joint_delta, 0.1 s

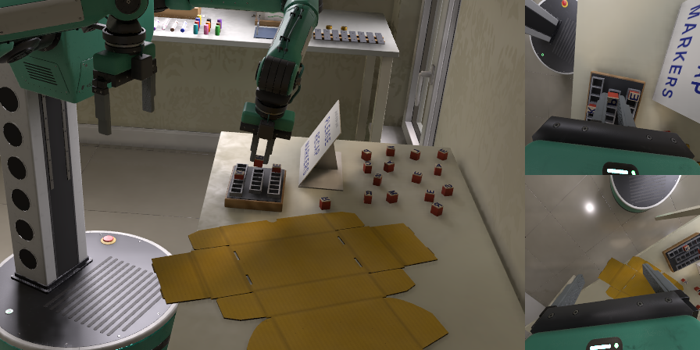R joints 127 69 -109 119 -71 98 -131, 459 -352 274, 0 0 -100, 0 100 0, 110. L joints 94 15 -104 91 103 -84 7, 539 8 70, -18 9 -98, 90 41 -13, 19. Torso joints 535. Base. Camera 1163 -1231 754, -39 79 -47, 88 47 6

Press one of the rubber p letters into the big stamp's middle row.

L491500496499491507499481 B500500500
